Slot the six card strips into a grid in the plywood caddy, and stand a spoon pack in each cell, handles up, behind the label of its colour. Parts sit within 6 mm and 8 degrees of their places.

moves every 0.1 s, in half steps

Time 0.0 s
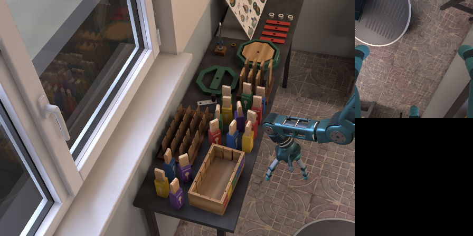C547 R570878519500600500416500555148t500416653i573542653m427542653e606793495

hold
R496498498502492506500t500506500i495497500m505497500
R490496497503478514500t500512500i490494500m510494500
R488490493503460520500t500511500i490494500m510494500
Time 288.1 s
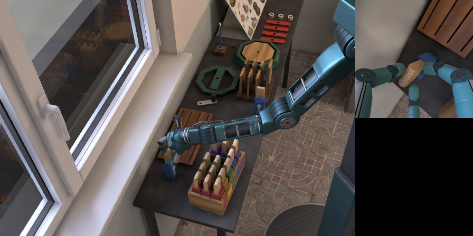C547 R457846522457589516583546467035t500475653i522513653m476514652e561788511

Rt500506500i495497500m504498500
Rt500506500i495497500m504498500
Rt500500499i499500499m504497500
Rt500506497i493496496m506497497
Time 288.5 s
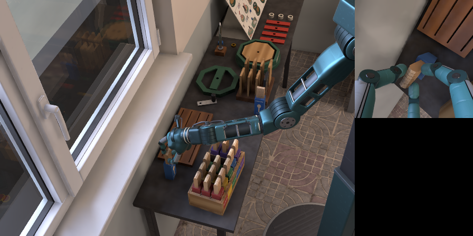C547 R457846522457589516583546467028t500478653i519511653m480512653e561788511

Rt500511495i487492493m511494494
Rt500513494i485491493m513493493
R500500500t500511496i490494496m509495496
Rm507495497
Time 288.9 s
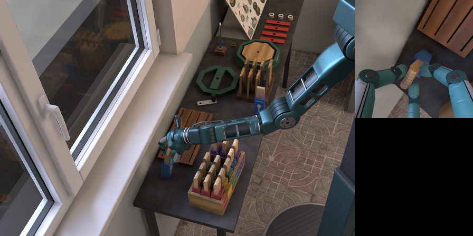C547 R457846522457589516583546467022t500480652i516509652m482510651e561788511

Ri490494495m508495497
Rt500511495m508495496
hold
R500488500
R500466500500502500500
R498436502i491493495m507494496
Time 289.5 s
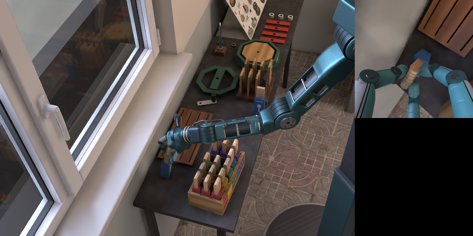C547 R457843522457589517582546467022t500481652i516509652m482510651e561788511

R500406500500502496500i491493495m507494496
R500386500498500494500i491493495m507494496
R500374498496500492500t500512495i489492494m509493495
R510376501496502492500t500513494i488491492m510492494
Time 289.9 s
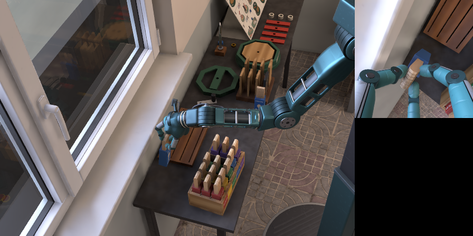C547 R457821522461590516584543466022t500481652i516509652m482510651e560787511

R524378499497502490500t500514494i487490492m511491494
R554400497497502488500i488490492m511492494
R587426493495504488500i488490493m511491494
R613462491495504488500t500513494i488490492m511491494
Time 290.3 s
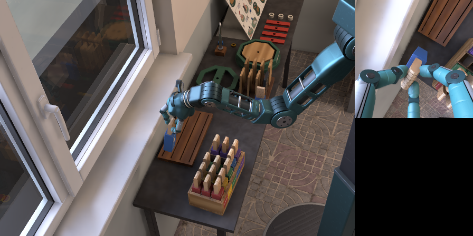C547 R468801521467593514586536463021t500481652i516509652m483510651e559787511

R623484491495504490500i488490492m511491494
R625498491497504490500i488490492m511491494
R621504493497504488500i488490493m510491494
R611512493497502488500i488490493m510491494
